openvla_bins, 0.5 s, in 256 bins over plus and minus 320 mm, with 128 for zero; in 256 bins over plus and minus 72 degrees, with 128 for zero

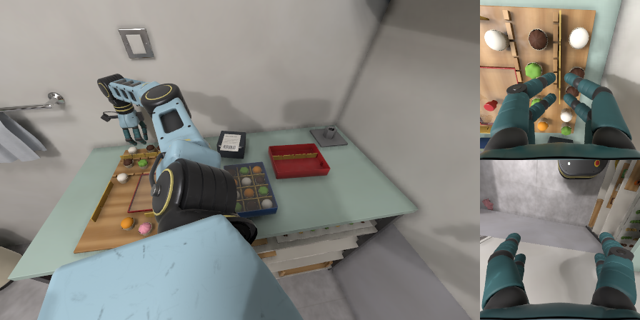R 477 312 131, 0 72 70, -35 -65 67, 112, tips 19 -66 131, 19 66 131, -19 66 131, -19 -66 131. L -417 -84 733, -1 72 69, -16 -69 71, 11, tips 19 14 131, 19 -14 131, -19 -14 131, -19 14 131. Base. Head 70 44. Camera 559, 0 -72 -70

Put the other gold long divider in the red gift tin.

128 128 128 128 128 128 255 128 128 128 128 128 128 128 128 128 128 128 128 127 130 130 128 128 128 25 128 128 128 128 128 128 128 128 128 128 128 128 128 128 128 128 128
